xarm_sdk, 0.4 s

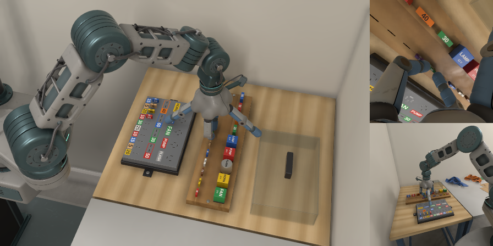R 553 216 846, 7 0 -100, 0 -100 0, 13, tips 0 -16 157, 124 0 138, 0 16 157, -124 0 138. Base. Camera 675 -619 1833, -15 64 -75, 97 24 1
arm.set_servo_cartesian([553.3, 216.3, 846.3, 180.0, -3.7, -0.2])
arm.set_gripper_position(68)
arm.move_thumb(0.0, -16.0, 157.1)
arm.move_index(123.9, 0.0, 138.3)
arm.move_middle(0.0, 15.9, 157.4)
arm.move_ring(-124.0, 0.0, 138.1)
base.move(0.0, 0.0, 0.0)

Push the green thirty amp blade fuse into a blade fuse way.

arm.set_servo_cartesian([553.3, 216.2, 846.4, 180.0, -3.8, -0.1])
arm.set_gripper_position(16)
arm.move_thumb(0.0, -12.0, 157.1)
arm.move_index(123.6, 0.0, 138.3)
arm.move_middle(0.0, 10.9, 157.4)
arm.move_ring(-123.8, 0.0, 138.4)
base.move(0.1, 0.0, 0.0)
